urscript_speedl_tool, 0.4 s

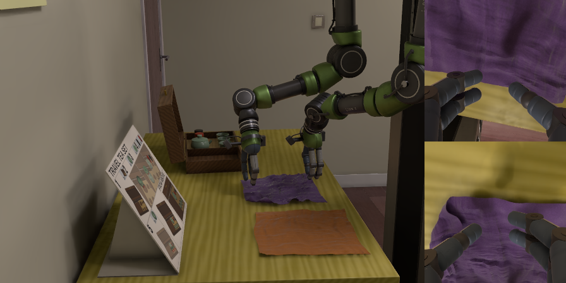R 103 566 1555, 0 100 0, -18 0 98, 29, tips 0 -24 145, 12 23 147, -12 23 147. L 295 566 1590, 0 100 1, -18 -1 98, 30, tips 0 24 146, 12 -23 146, -12 -23 146. Base. Camera 619, -1 27 96, 100 3 0

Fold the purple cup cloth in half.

speedl(in_tool([0.000, 0.000, 0.060, 0.00, 0.00, 0.00]), a=5) # right
rq_move(195) # right
set_thumb([0.000, 0.000, 0.000]) # right
set_index([0.000, 0.000, 0.000]) # right
set_middle([0.000, 0.000, 0.000]) # right
speedl(in_tool([0.001, 0.001, 0.060, 0.00, 0.00, -0.02]), a=5) # left
rq_move(195) # left
set_thumb([0.000, 0.000, 0.000]) # left
set_index([0.000, 0.000, 0.000]) # left
set_middle([0.000, 0.000, 0.000]) # left
set_base([0.000, 0.000, 0.000])
